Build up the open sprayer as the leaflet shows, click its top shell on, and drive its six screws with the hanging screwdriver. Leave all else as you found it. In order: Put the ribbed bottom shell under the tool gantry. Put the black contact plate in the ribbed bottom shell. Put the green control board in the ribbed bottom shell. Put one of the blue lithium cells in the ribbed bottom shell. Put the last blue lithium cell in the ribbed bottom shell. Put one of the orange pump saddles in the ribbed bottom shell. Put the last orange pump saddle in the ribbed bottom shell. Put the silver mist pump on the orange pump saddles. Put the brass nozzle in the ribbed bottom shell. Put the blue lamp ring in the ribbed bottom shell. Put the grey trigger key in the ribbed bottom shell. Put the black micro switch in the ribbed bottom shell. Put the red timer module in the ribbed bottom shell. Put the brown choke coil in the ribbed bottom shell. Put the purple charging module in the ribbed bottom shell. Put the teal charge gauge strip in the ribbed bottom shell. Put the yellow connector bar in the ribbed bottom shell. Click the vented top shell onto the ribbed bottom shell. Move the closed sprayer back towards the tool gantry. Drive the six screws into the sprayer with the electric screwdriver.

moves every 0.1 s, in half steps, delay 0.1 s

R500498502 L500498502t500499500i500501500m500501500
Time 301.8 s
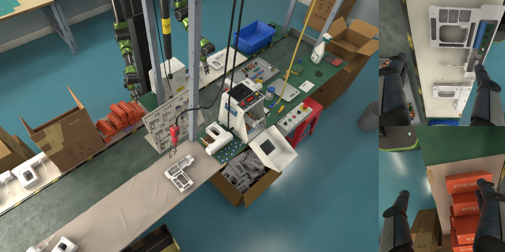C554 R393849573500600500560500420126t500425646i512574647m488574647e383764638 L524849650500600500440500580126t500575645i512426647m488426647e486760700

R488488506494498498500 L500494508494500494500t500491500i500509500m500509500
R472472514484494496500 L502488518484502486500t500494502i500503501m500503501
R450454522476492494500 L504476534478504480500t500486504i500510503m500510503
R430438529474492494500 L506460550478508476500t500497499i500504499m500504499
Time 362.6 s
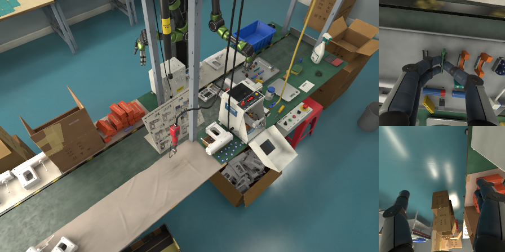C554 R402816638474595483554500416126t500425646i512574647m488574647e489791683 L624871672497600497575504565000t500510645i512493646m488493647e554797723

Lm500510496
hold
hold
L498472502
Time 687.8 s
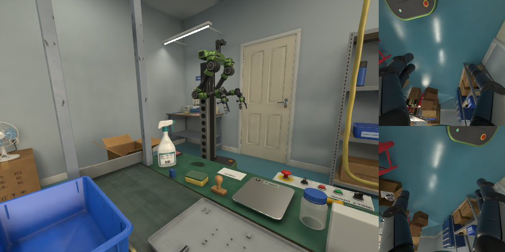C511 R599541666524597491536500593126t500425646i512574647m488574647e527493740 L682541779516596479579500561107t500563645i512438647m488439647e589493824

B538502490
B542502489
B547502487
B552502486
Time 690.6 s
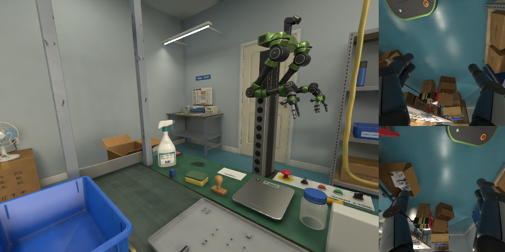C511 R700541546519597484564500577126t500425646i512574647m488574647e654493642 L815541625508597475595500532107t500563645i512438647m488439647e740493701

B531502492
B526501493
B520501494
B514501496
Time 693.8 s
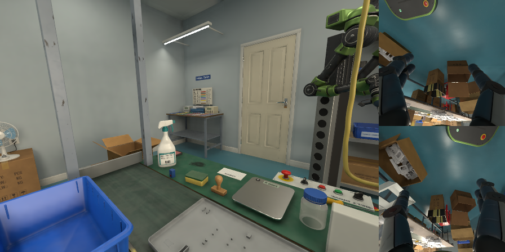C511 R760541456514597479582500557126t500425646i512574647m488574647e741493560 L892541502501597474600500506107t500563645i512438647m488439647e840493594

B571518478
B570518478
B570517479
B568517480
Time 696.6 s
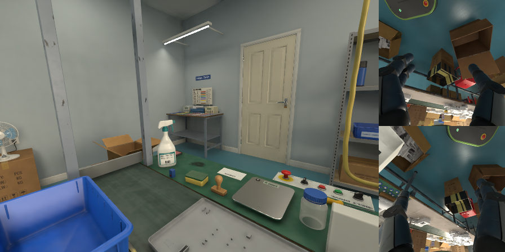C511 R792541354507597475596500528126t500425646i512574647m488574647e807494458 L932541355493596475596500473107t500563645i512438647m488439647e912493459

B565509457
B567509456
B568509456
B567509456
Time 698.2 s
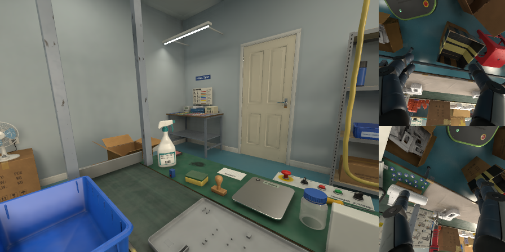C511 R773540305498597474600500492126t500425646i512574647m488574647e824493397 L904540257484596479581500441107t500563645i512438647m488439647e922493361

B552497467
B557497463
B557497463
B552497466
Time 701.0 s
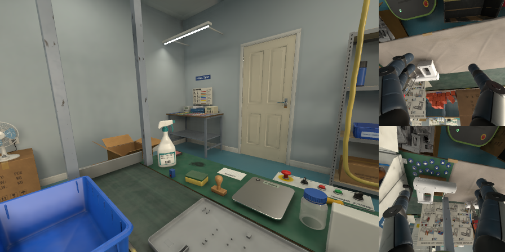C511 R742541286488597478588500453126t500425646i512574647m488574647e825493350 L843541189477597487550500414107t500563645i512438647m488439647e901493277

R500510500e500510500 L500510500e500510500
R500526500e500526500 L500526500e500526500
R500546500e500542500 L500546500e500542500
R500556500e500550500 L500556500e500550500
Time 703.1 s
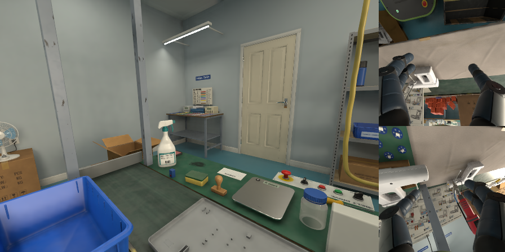C511 R749551256497573432581462456083t500449646i512550647m488550647e820508352 L843555189477597487550500414107t500563645i512438647m488439647e901507277

R534454415444516464500t500502500i500498500m500498500
R533450423446516462500t500506500i500495500m500495500
R530448429446518458500t500517498i500487499m500487499
R527448439449518454500t500505500i500496500m500496500
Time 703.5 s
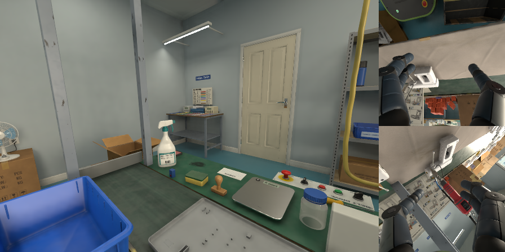C511 R755543240502546411566433467070t500456646i512543647m488543647e817509353 L843555189477597487550500414107t500563645i512438647m488439647e901507277

R522446444451518452500t500495500i500503500m500503500
R520446450455516451500
R515446455457516451500
R512450461460516447500t500498500
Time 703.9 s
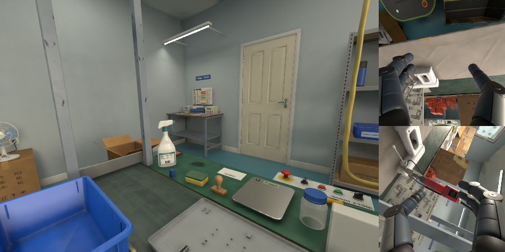C511 R760531229500514401538408487066t500458646i512541647m488541647e813510354 L843555189477597487550500414107t500563645i512438647m488439647e901507277

R508452467462516445500
R505456470464516444500
R501460474466516444500
R498464478468516442500
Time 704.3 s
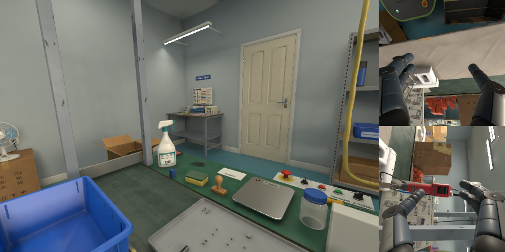C511 R761522223490492401506400508068t500457646i512542647m488542647e810511354 L843555189477597487550500414107t500563645i512438647m488439647e901507277

R496468479470516442500
R492472481472514441500
R492476483475514439500
R490482485477512439500
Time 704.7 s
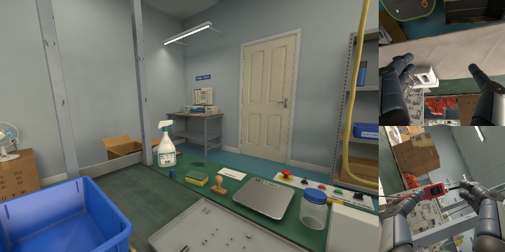C511 R760517220477481405477406524068t500457646i512542647m488542647e807512354 L843555189477597487550500414107t500563645i512438647m488439647e901507277

R489488487479512437500
R487492487479512437500
R487496487481510436500
R487502487483510436500
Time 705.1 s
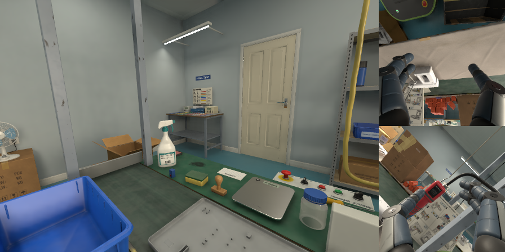C511 R757514218462479410447425540068t500457646i512542647m488542647e804513354 L843555189477597487550500414107t500563645i512438647m488439647e901507277

R487506487485510436500
R490512485485508436500
R492514481485508434500
R492516479487506434500
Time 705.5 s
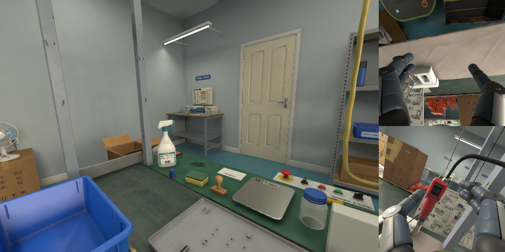C511 R755515215450487414425456550068t500457646i512542647m488542647e801515352 L842555189477597487550500414107t500563645i512438647m488439647e901507277

R491520475489506434500
R487520468490504441500
R484518462493504451500
R487512470495502469500
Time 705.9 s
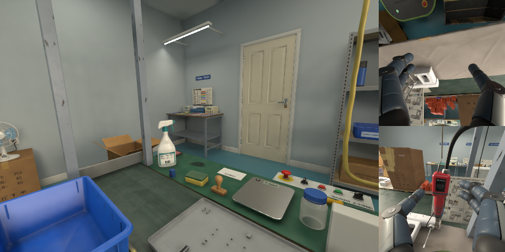C511 R753519211445502417417492555068t500457646i512542647m488542647e798517348 L842555189477597487550500414107t500563645i512438647m488439647e901507277

hold
hold
R500500502500500498500
hold
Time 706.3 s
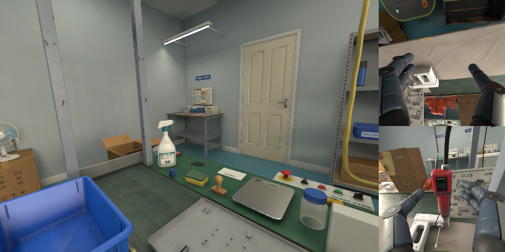C511 R751521207444508417417504556068t500457646i512542647m488542647e797519344 L842555189477597487550500414107t500563645i512438647m488439647e901507277

hold
hold
R486498480500502500500
R474496461500504498500
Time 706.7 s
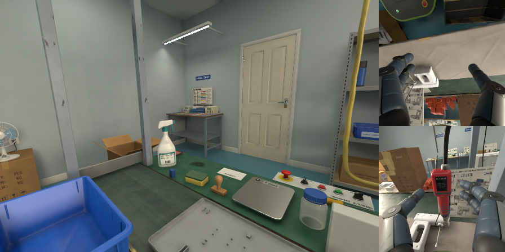C511 R751521207444508417417505556068t500457646i512542647m488542647e797519344 L842555189477597487550500414107t500563645i512438647m488439647e901507277

R467496450502506498500
R467496450502506498500 L498500498
R471496455502506498500
R474494461500506498500
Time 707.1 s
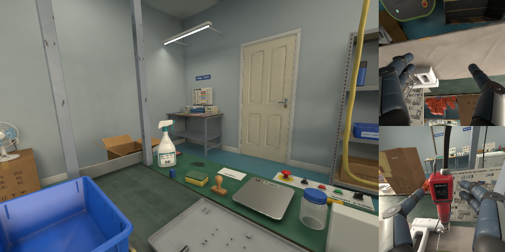C511 R746520199442509419419505559068t500457646i512542647m488542647e794523334 L842555189477597487550500414107t500563645i512438647m488439647e901507277

R483496476500504498500
R491498489
hold
hold
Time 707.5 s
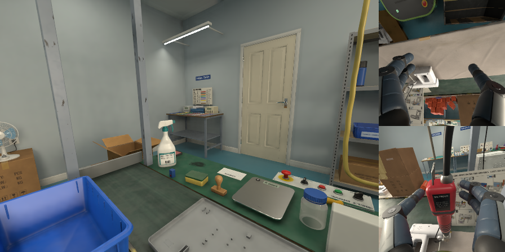C511 R742519195440510420421506560068t500457646i512542647m488542647e792524330 L842555188477597487550500414107t500563645i512438647m488439647e901507277

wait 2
Rt500504500i500496500m500496500
Rt500512500i500488500m500488500
Rt500512500i500488500m500488500
Rt500512500i500488500m500488500
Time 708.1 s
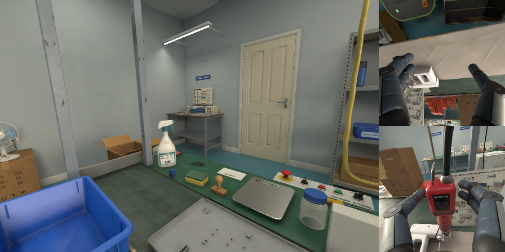C511 R742520195440510421421506561060t500461646i512538647m488538647e792524330 L842555189477597487550500414107t500563645i512438647m488439647e901507277

Rt500502500i500499500m500499500
Rt500512497i500492498m500492498
Rt500523492i500484495m500484495
Rt500528490i500479494m500479494
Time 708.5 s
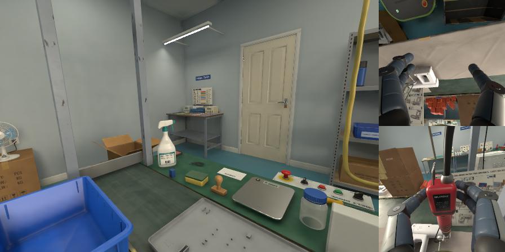C511 R742520195440510421421506561048t500467646i512532647m488532647e792524330 L842555189477597487550500414107t500563645i512438647m488439647e901507277

Rt500526491i500478494
Rt500527490i500476493m500476493
Rt500527491
hold
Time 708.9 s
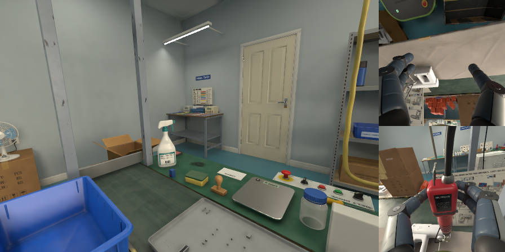C511 R742520195440510421421506561046t500470645i512532646m488532646e792524330 L842555189477597487550500414107t500563645i512438647m488439647e901507277

hold
R500478500
R500458498
R498446480504500504500
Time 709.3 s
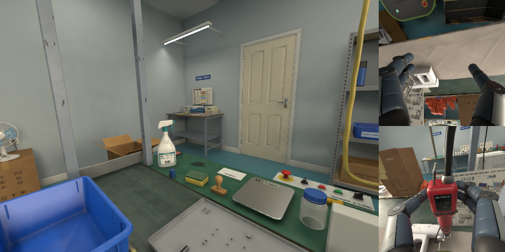C511 R742517195440510420421506560046t500470645i512532646m488532646e792524330 L842555189477597487550500414107t500563645i512438647m488439647e901507277

R494454461505500507500
R491474451505500509500
R491494453505500507500
R495502469
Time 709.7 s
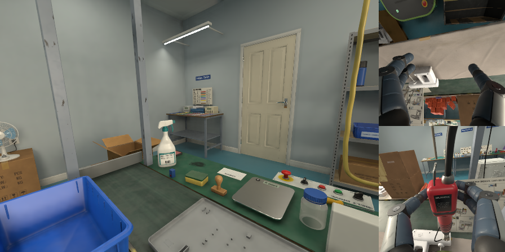C511 R741511189440510421420502561046t500470645i512532646m488532646e789526324 L842555189477597487550500414107t500563645i512438647m488439647e901507277

hold
R500502498
hold
hold
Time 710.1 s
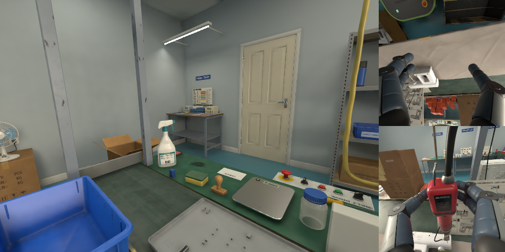C511 R741512186440510421420500561046t500470645i512532646m488532646e788526320 L842555189477597487550500414107t500563645i512438647m488439647e901507277

hold
hold
R498510502
R496520502
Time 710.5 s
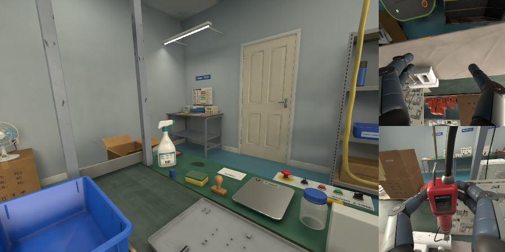C511 R741512186440510421420500561046t500470645i512532646m488532646e788526320 L842555188477597487550500414107t500563645i512438647m488439647e901507277

R496526502
R498526502
R500524502
R500520500
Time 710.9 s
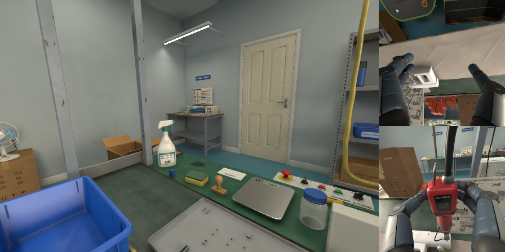C511 R740516186440510421420500561046t500470645i512532646m488532646e788526321 L842555189477597487550500414107t500563645i512438647m488439647e901507277

R500520500
L500500500
R500520498504500498500
hold
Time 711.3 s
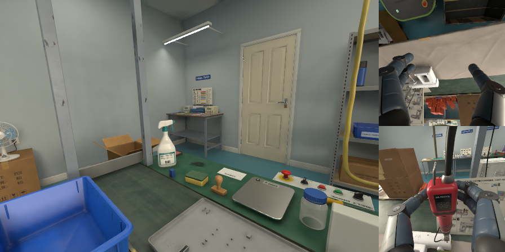C511 R741516186439509421421500561046t500470645i512532646m488532646e788526321 L843555189477596487550500414107t500563645i512438647m488439647e901507277

hold
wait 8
R498516498
R498500498
R500482496
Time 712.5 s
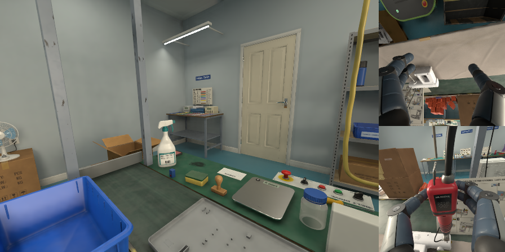C511 R741516186439509421421500561046t500470645i512532646m488532646e788526321 L843554189477596487550500414107t500563645i512438647m488439647e901507277

R512468481
R524460464
R538472450
R545486443
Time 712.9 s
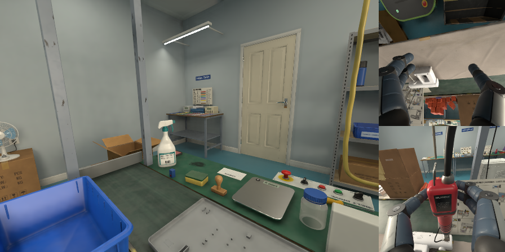C511 R743511182440511421421500561046t500470645i512532646m488532646e786527316 L842555189478597487550500414107t500563645i512438647m488439647e901507277

R547496439
R547498441
R540504450
R530508461
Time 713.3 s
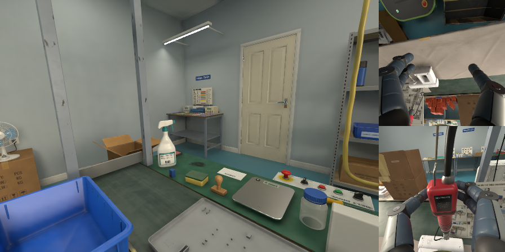C511 R750510173439510421421500561046t500470645i512532646m488532646e784527310 L842554189477597487550500414107t500563645i512438647m488439647e901507277

R519508476
hold
hold
hold
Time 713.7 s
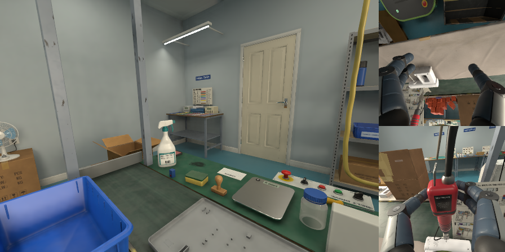C511 R754511168439510421421500561046t500470645i512533646m488532646e784527306 L842555189477597487550500414107t500563645i512438647m488439647e901507277

hold
hold
hold
R500510500
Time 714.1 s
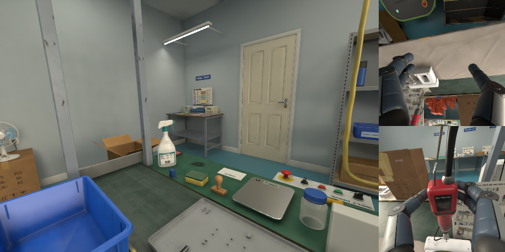C511 R754511168440511421421500561046t500470645i512533646m488532646e784527306 L842555189477597487550500414107t500563645i512438647m488439647e901507277

R502520502502500502500
R502528502
R502528502
R500526500
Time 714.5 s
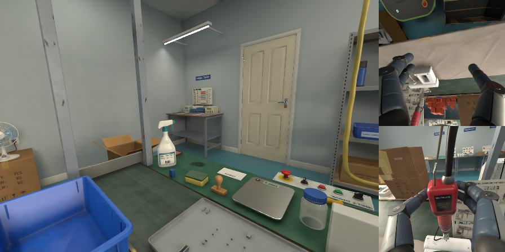C511 R754514168440510421421500561046t500470645i512533646m488532646e784527306 L842555189477597487550500414107t500563645i512438647m488439647e901507277

R500524500
hold
hold
R498518498
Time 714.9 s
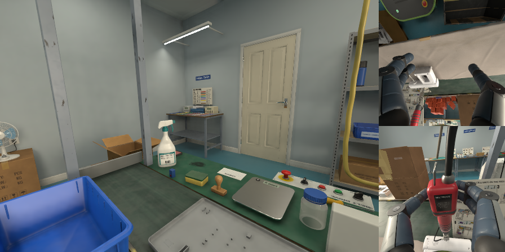C511 R754516168439509421421500561046t500470645i512533646m488532646e784527307 L843554189477597487550500414107t500563645i512438647m488439647e901507277

hold
hold
hold
hold
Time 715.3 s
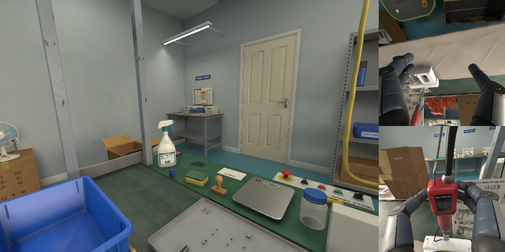C511 R754516168439509421421500561046t500470645i512533646m488532646e784527307 L843554189477597487550500414107t500563645i512438647m488439647e901507277

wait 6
R500500498
R502482496
R514470485
R527462473
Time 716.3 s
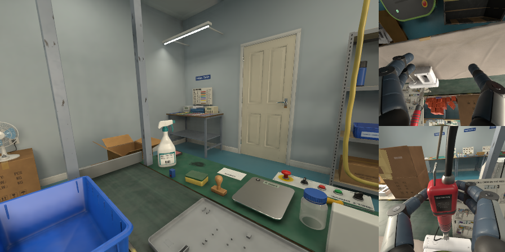C511 R754515168440510421421500561046t500470645i512533646m488532646e784527307 L842555189477597487550500414107t500563645i512438647m488439647e901507277

R543472460
R551484453
R556494452
R554500452
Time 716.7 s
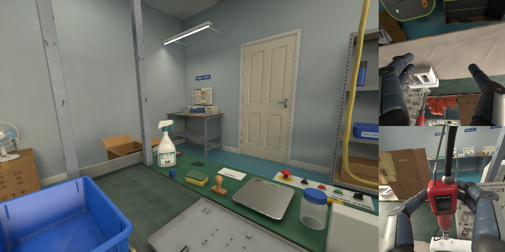C511 R760510162439510421421500561046t500470645i512533646m488532646e784526300 L842554189478597487550500414107t500563645i512438647m488439647e901507277

R547506459
R536508468
R522508480
hold
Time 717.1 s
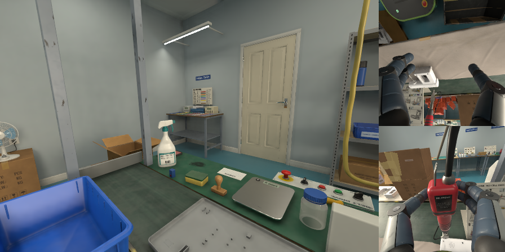C511 R768511155439510421421500561046t500470644i512533646m488532646e785525293 L842555189478597487550500414107t500563645i512438647m488439647e901507277

hold
hold
hold
hold
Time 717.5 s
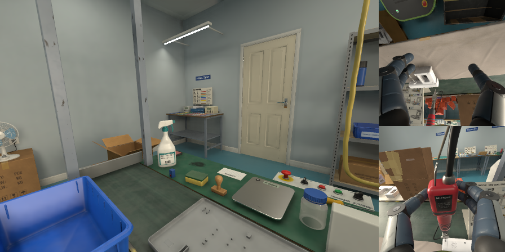C511 R769511154440510421421501561046t500470644i512533646m488533646e785525293 L842554189478597487550500414107t500563645i512438647m488439647e901507277

hold
hold
hold
hold
